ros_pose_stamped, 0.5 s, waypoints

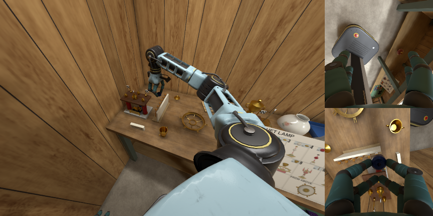R 534 -389 1052, 0 0 -100, -26 97 0, 23, tips 19 -20 130, 19 20 131, -19 6 126, -19 -7 127. L 237 171 788, 11 -37 -92, 67 -65 35, 112, tips 19 66 131, 19 -66 131, -19 -66 131, -19 66 131. Base. Head -42 45. Camera 106 -55 1454, 53 -47 -70, -67 -74 0
right_pose: {position: {x: 0.5337, y: -0.3895, z: 1.0524}, orientation: {x: -0.130, y: 0.992, z: 0.001, w: 0.001}}
right_gripper: {position: 0.0234}
right_thumb: {thumb_x: 0.0186, thumb_y: -0.0196, thumb_z: 0.1303}
right_index: {index_x: 0.0186, index_y: 0.0200, index_z: 0.1308}
right_middle: {middle_x: -0.0186, middle_y: 0.0060, middle_z: 0.1262}
right_ring: {ring_x: -0.0186, ring_y: -0.0074, ring_z: 0.1266}
left_pose: {position: {x: 0.2365, y: 0.1711, z: 0.7880}, orientation: {x: 0.909, y: 0.366, z: -0.018, w: 0.199}}
left_gripper: {position: 0.1117}
left_thumb: {thumb_x: 0.0186, thumb_y: 0.0661, thumb_z: 0.1311}
left_index: {index_x: 0.0186, index_y: -0.0661, index_z: 0.1310}
left_middle: {middle_x: -0.0186, middle_y: -0.0661, middle_z: 0.1310}
left_ring: {ring_x: -0.0186, ring_y: 0.0661, ring_z: 0.1310}
base: {forward: 0.0000, left: 0.0000, turn_left: 0.000}
head: {pan: -0.732, tilt: 0.784}

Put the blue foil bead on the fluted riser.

right_pose: {position: {x: 0.5383, y: -0.3905, z: 1.0495}, orientation: {x: -0.130, y: 0.992, z: 0.002, w: -0.002}}
right_gripper: {position: 0.0084}
right_thumb: {thumb_x: 0.0187, thumb_y: -0.0099, thumb_z: 0.1273}
right_index: {index_x: 0.0186, index_y: 0.0028, index_z: 0.1247}
right_middle: {middle_x: -0.0186, middle_y: 0.0038, middle_z: 0.1248}
right_ring: {ring_x: -0.0186, ring_y: -0.0047, ring_z: 0.1255}
left_pose: {position: {x: 0.2400, y: 0.1702, z: 0.7870}, orientation: {x: 0.909, y: 0.366, z: -0.020, w: 0.198}}
base: {forward: 0.1154, left: -0.0311, turn_left: 0.145}
